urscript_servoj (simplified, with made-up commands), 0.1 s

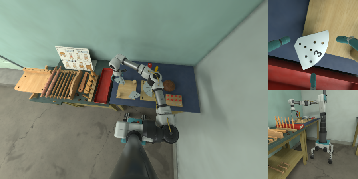R joints 88 -7 -86 60 -96 92 83, 519 220 932, 0 0 -100, -96 27 0, 129, tips 0 -71 199, 62 36 199, -61 35 200. Torso joints 351. Base. Camera 66 4 1850, 36 4 -93, 11 -99 0
servoj([1.5408, -0.1297, -1.5015, 1.0464, -1.6725, 1.6045, 1.4445])
rq_move(67)
set_thumb([0.000, -0.071, 0.199])
set_index([0.062, 0.036, 0.199])
set_middle([-0.061, 0.035, 0.200])
set_torso([0.351])
set_base([0.000, 0.000, 0.0000])

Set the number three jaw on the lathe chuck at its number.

servoj([1.5169, -0.1335, -1.5169, 1.0319, -1.6869, 1.5809, 1.4347])
rq_move(83)
set_thumb([0.000, -0.065, 0.199])
set_index([0.057, 0.033, 0.199])
set_middle([-0.057, 0.033, 0.199])
